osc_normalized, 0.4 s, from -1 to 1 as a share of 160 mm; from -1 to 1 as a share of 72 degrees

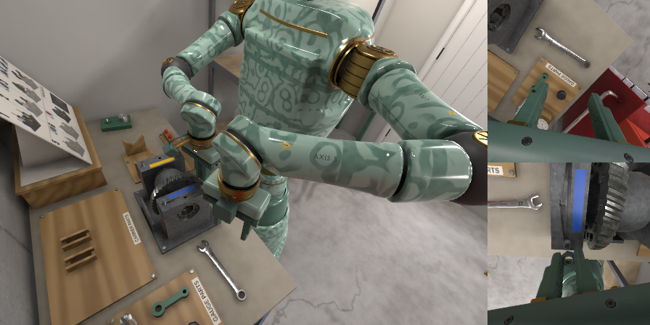R 378 82 1015, -1 1 -100, 28 -96 -1, 16. L 424 293 1084, 1 0 -100, -44 90 -1, 54. Base. Camera 588 489 1501, -48 -55 -68, -81 57 11

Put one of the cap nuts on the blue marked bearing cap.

[0.016, 0.006, -0.021, 0.000, 0.000, 0.000, 1.00, 0.000, 0.000, 0.000, 0.000, 0.000, 0.000, 0.02, 0.000, 0.000, 0.000]
